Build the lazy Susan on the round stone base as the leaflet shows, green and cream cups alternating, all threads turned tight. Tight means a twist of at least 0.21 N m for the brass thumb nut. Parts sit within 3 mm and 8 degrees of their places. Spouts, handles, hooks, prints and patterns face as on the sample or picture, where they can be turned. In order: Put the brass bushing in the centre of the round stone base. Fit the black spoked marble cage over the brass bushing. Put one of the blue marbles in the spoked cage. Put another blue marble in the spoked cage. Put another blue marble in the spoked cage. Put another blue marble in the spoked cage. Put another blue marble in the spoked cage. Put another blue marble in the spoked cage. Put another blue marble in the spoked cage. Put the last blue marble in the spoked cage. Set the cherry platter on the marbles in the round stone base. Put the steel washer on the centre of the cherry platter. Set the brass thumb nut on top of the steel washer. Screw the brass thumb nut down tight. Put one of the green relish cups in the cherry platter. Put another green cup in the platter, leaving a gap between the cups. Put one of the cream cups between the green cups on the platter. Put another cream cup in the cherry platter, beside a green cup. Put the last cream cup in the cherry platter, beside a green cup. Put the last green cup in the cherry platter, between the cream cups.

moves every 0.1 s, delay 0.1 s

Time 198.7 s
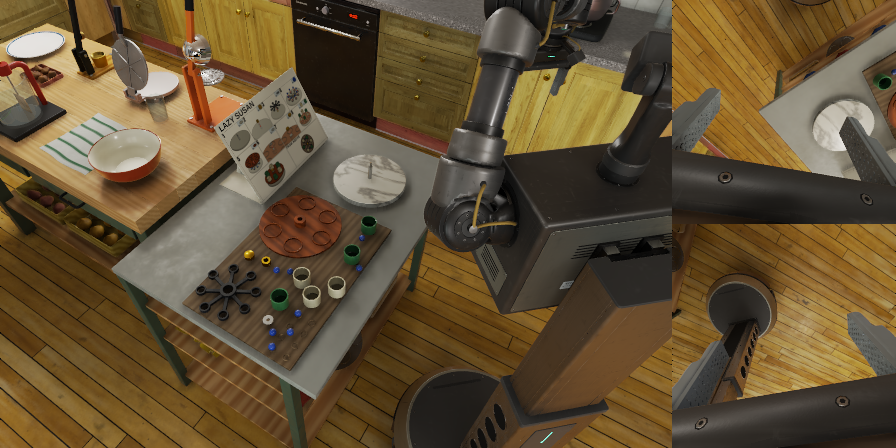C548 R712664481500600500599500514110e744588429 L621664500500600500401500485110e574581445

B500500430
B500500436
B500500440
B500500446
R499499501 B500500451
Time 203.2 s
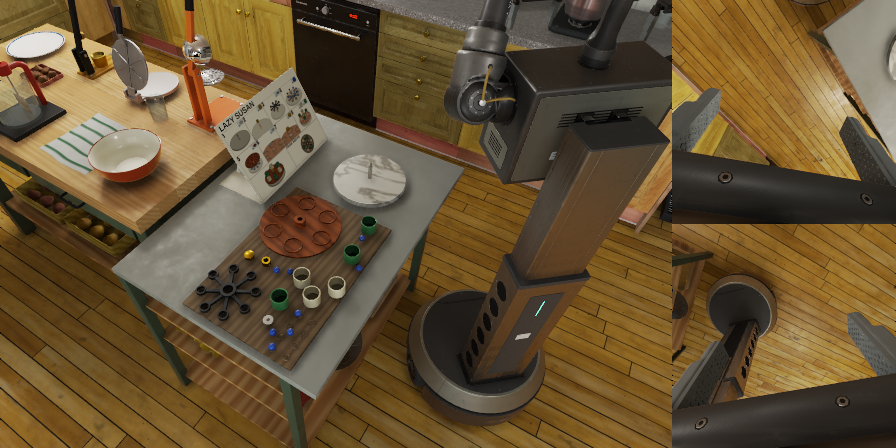C548 R731664578500600500598500519110e767587520 L639664593500600500402500481110e598581538

B500500586
B500500585
B500500583
B500500580
B500500576
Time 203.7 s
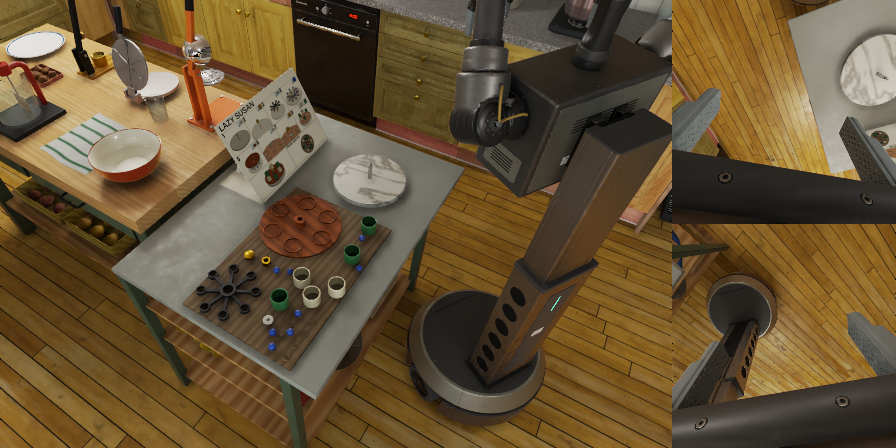C548 R697664599500600500588500547110e749587556 L604664586500600500412500452110e582581521

B500500570
B500500564
B500500557
R501500499 B500500549
B500500541
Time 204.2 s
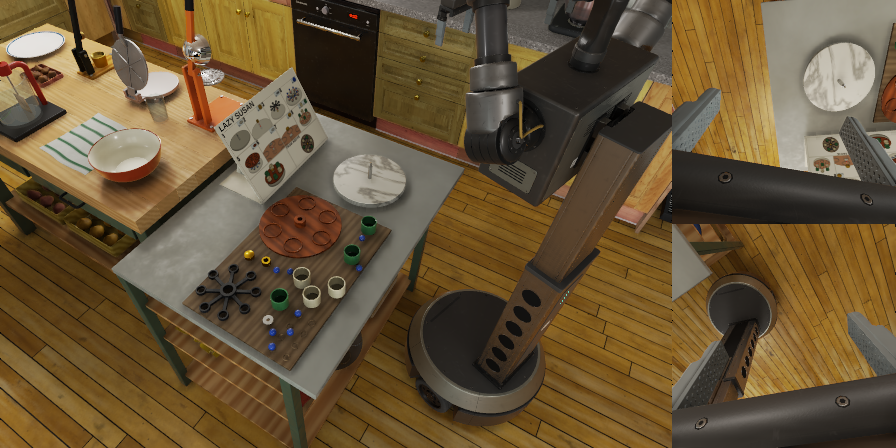C548 R667664608500600500575500567110e727587579 L580664574500600500426500433110e573581505

L502499500 B500500532
B500500522
B500500512
R502500500 L501500501
hold
